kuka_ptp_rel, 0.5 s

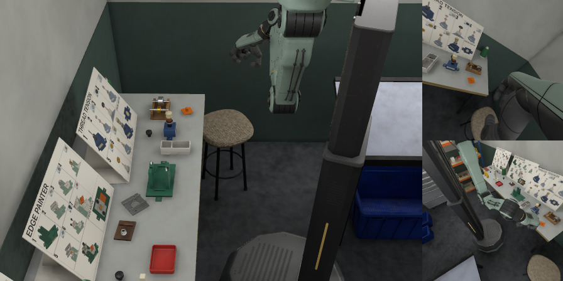R joints 71 14 111 33 -104 -50, 345 -407 252, -1 0 -100, 99 -12 -1, 24, tips 22 26 129, 23 85 131, 8 52 89, -13 48 80. Torso joints 794. Base. Camera -103 1222 1313, 26 -70 -66, -94 -34 -1

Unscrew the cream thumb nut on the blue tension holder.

PTP_REL {A1 -16.59, A2 -5.85, A3 5.11, A4 -9.00, A5 9.03, A6 14.01}
GRIP(17.3)
SET_thumb({thumb_x 1.0, thumb_y 5.5, thumb_z -0.9})
SET_index({index_x 1.4, index_y -4.9, index_z -2.0})
SET_middle({middle_x 0.5, middle_y 0.1, middle_z -1.8})
SET_ring({ring_x 0.0, ring_y -0.2, ring_z -2.2})
